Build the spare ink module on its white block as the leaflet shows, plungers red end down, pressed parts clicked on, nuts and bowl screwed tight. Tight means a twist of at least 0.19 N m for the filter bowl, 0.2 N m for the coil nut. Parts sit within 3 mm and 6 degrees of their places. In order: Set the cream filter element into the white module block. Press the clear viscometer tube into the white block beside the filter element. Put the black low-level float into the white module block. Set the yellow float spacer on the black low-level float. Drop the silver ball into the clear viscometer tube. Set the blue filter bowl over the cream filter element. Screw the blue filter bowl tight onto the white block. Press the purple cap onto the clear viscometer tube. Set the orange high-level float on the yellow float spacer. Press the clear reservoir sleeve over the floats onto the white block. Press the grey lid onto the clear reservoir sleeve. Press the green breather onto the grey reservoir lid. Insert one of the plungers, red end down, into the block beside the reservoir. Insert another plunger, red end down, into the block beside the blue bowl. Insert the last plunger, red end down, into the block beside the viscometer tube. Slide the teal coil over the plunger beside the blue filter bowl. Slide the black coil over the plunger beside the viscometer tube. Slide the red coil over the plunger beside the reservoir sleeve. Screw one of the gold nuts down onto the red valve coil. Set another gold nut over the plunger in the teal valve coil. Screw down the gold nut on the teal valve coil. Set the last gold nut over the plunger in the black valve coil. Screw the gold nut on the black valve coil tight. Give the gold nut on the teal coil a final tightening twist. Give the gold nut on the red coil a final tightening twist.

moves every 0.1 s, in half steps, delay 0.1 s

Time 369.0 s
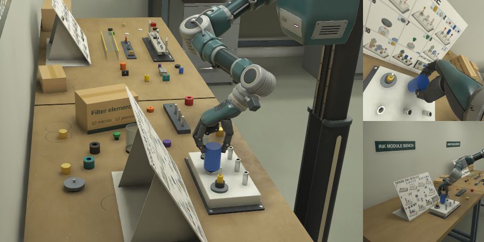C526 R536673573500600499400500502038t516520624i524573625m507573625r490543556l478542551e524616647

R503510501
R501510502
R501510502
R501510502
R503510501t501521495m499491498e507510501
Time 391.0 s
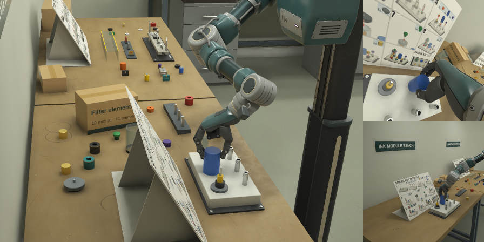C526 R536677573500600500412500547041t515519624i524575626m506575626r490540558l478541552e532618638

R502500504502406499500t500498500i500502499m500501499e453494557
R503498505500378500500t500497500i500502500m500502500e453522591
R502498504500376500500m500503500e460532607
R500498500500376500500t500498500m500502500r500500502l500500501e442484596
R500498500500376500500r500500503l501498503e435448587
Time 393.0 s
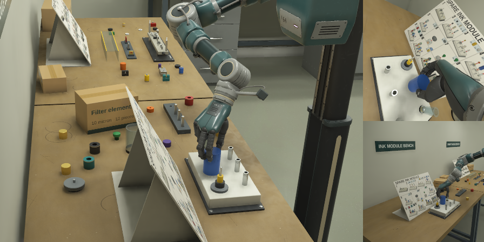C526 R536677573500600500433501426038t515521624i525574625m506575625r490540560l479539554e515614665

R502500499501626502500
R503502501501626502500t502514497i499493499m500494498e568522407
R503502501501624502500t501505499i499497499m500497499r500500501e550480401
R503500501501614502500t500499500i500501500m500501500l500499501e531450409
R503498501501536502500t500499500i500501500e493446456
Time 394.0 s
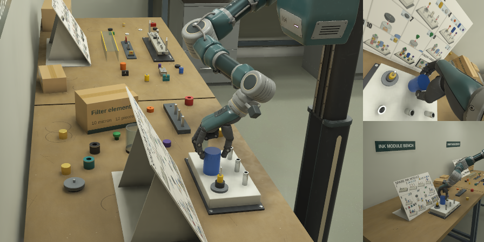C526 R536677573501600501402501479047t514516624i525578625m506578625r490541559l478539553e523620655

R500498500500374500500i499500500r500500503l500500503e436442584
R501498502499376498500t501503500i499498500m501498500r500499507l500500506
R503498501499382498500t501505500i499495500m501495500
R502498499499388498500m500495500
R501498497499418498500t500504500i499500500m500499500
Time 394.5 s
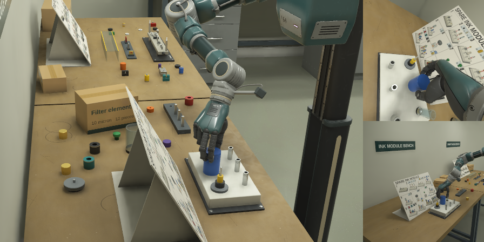C526 R536677573499600501464501407045t515518624i524577625m506577626r490540565l478539559e511606669

R501496497t500504500i500501500
R502496499499490498500i500497499m500497499
Rt500510498i500493499m500493498r500500498l501500498
R501498497t501516496i499491498m500490497r500500497
Rt501517496i499491499l501501497
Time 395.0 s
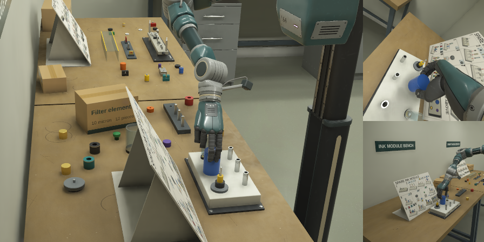C526 R536677573500600501500501400040t516520625i524575625m506576625r490540565l478539559e508596669

Rt501518496m500491498r500500497
Rr500500497l501500498
R504496498l500500498
Rt500512498i500494500m500494499r500500497l500500498
Ri500494499l500500498
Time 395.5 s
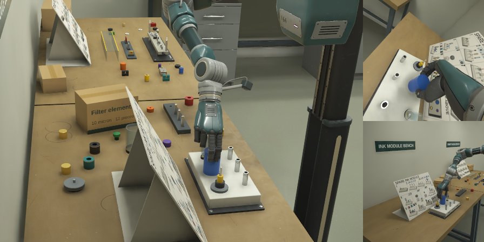C526 R536677573500600501500501400039t516520624i524574625m506574625r491540561l479540555e508596669

Rr499501497l500501498
Ri499495499l500501498
R504498498500510500500t501515497i499494499m500493498l500501498
R504498500500546500500t501517497i499493499r500501499
R503498501500582500500t502518496i499492499m499492498r500501499l500501499
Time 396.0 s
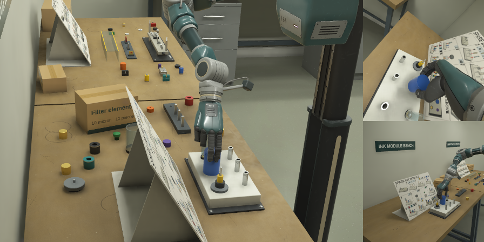C526 R536677573500600501494501400039t515520624i524574625m507574626r490541557l478541552e508597669

R502498499498586501500t503520495i499491498m499490497
R502498499499568503500t503522495i499489498m499488497r500501499
R502498499501554502500t503523494m500488496
R502498499501550502500r500501499
R502498499500550500500i498489498
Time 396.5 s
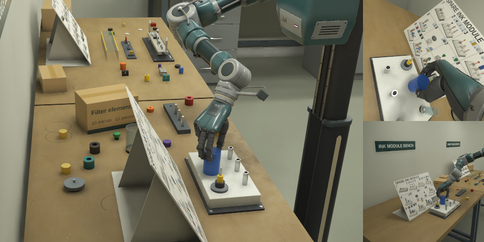C526 R536677573500600500433500425038t515521624i524574625m506574626r490542556l478542551e515613665

R502498499500550500500
R502498499501550502500e528528467
R502498499501548502500e534538471
R502498499501548502500
R503498501500548500500e533530469
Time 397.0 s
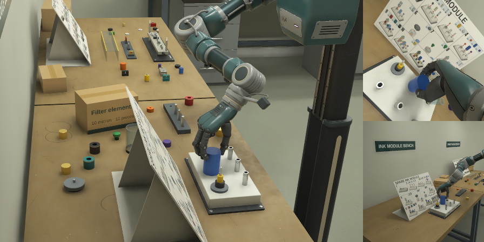C526 R536677573500600500410500457038t516521624i524574625m506574625r490543556l478542551e521619659

R503498501500550500500
R503498501500550500500
R503498501501548502500t502521495i499490498m500490497
R503498501501548502500t501516497i499492499m500492498e524498460
R503498501501550502500e515484456
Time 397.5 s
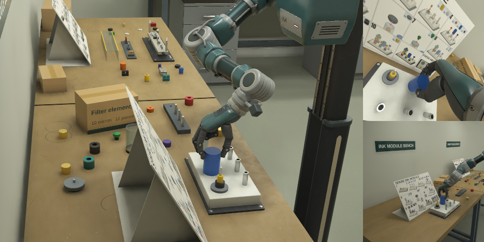C526 R536677573500600500400500500038t516521624i524574625m506574626r490543556l478542551e529625651

R503498501500550500500e511476456
R503498501500548500500i499492498e513482461
R503498501500548500500e515484465
R503498501500550500500e514480463
R503498501500548500500e510470463
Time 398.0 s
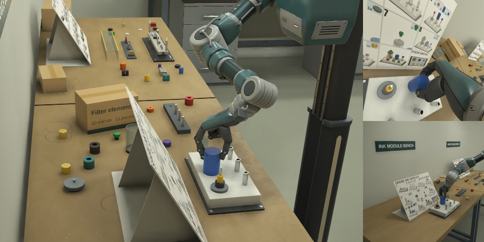C526 R536677573500600500409500542039t516521625i524575625m507575626r490543556l478542551e533621641

R503496501500532500500
R501496502500514500500e501486488
hold
Rt502518496i499490499m499491497
hold
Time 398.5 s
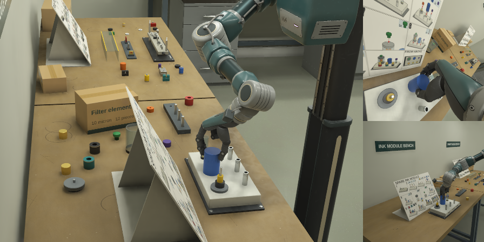C526 R536677573500600500419500559039t516521625i524574626m506575626r490543556l478542551e534617636

Rt502520495i498490498m500490497
R502498504t502522494i498489497m500489496
R503498505t502523494i498488497
hold
hold
R502496504500492500500t501520495i499490498m500491497
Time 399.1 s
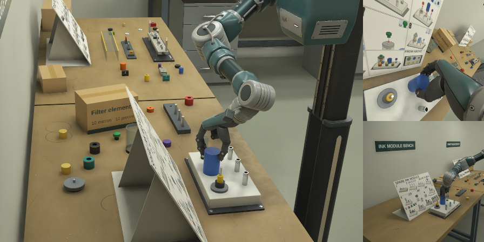C526 R536677573500600500419500559038t516521624i524574625m506574625r490543556l478542551e534617636

R502496504500478500500t500508498i500496499m500496499
R502498504500442500500t499500500i500501500m500501500e468488529
R502498504500406500500t499499500e457504559
R502498504500384500500t499498500i500501500m500502500e454520583
R502498504500380500500t499498500i500502500m500502500e461536602
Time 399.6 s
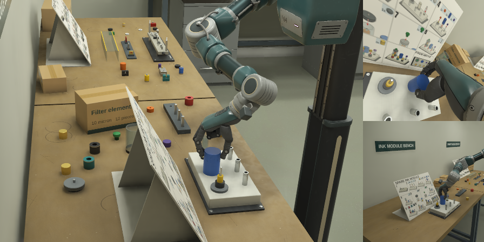C526 R536677573500600501401500514042t517519625i524576625m506576626r490543556l478542551e528616642

R501498502500380500500t500496500i500503500m500504500e452504598
R500500500500382500500t500497500m500503500
R500500500500382500500m500501500e445448579
R503500501499384498500t498503500i500498500m500497500r500498510l501497509
R503500501499388498500t498506500i500492500m500495500
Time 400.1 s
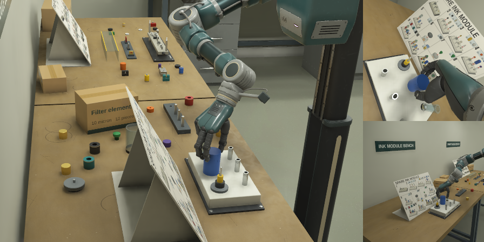C526 R536677573499600501439501421049t517516624i524579625m506579626r490543556l478542551e516614665

R502498499501392497500t499505500i500493500m500494500
R501498497499422498500t500505500i500501500m500499500l500500502
R502498499499464498500t500501500i500501500
R503498501t500507499i500496500m500497499l500500499
Rt501515497i499490499m500491498r500500497l501500498
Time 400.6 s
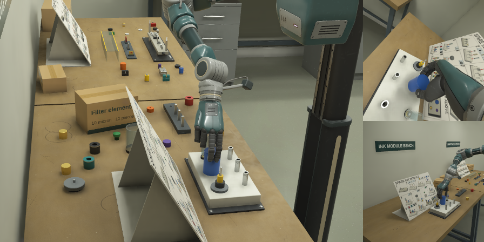C526 R536677574499600501500501400042t515520625i524578626m506577626r490541566l479539560e508597670

Rt502523494i499486498m500486496l501500497
R502500499500516500500r500500497
R502500499500534500500t502523494i499486497m500487496r500500497l501500497
R502500499500548500500i498487497r500500497
R502500499500552500500l501500498
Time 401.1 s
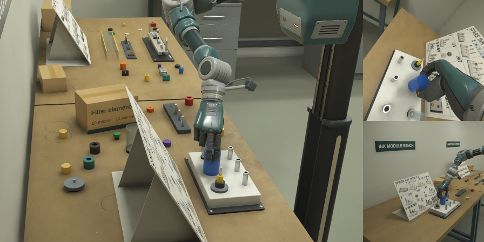C526 R536677573500600501485501401038t515522624i525575626m506575626r490541561l479539556e509600670

R502500499500552500500r500500497l500500498
R503500501501552502500
R503500501501552502500e521542484
R503500501499552503500r500501498l500501498
R501500502498552501500
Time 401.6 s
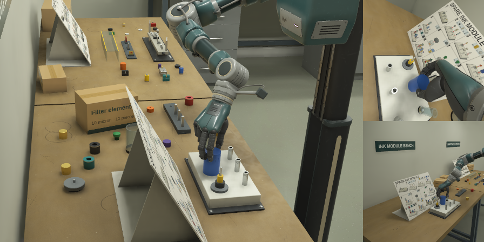C526 R536677573500600500438500421038t515522624i524575626m506575626r490541558l479539553e515614667

R501500502500550500500
R501500502501550502500r499501499l500501499
R501500502501552502500
R501500502501552502500
R501500502500552500500r500502499l500501500
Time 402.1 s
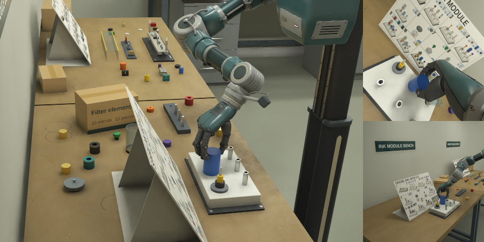C526 R536677573500600500410500457038t516522624i524575626m506575626r490542556l478541551e521620659

R501500502501550502500e534528466
R501500502501550502500
R501500502501552502500
R502500504500552500500e524500460
R502500504500550500500
